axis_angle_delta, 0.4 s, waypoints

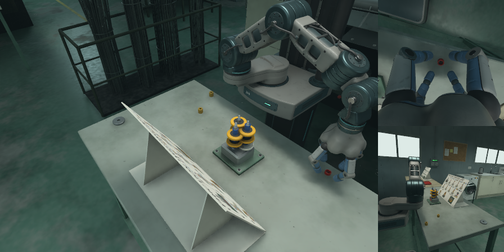R 283 428 882, 1 0 -100, 50 87 1, 56, tips 0 -38 157, 38 0 157, 0 37 158, -37 0 157. Base. Camera 894 598 1503, -41 -64 -65, -80 59 -6

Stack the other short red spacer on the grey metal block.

position: 0.0 -0.1 -1.0; rotation: 0.86 0.08 0.50 0.1; gripper: 3.3; thumb: 0.0 1.1 0.0; index: -1.1 0.0 0.0; middle: 0.0 -1.3 -0.1; ring: 1.1 0.0 0.0
base: 0.0 0.0 0.0
